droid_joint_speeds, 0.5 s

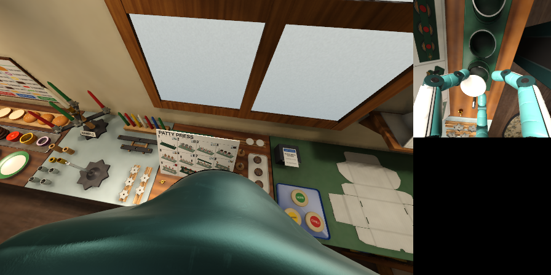R joints -69 -34 141 -41 -103 -101, 181 68 101, 0 0 -100, -93 36 0, 52, tips 0 -36 152, 26 15 151, -32 19 152. Torso joints 779. Base. Camera 96 11 838, 50 9 -86, 17 -99 0

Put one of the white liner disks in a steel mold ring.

[-0.16, -0.08, -0.11, -0.01, 0.13, 0.19, 0.77, 0.000, 0.006, 0.000, -0.010, -0.004, -0.002, 0.010, -0.006, -0.002, 0.000, 0.000, 0.000, 0.000]
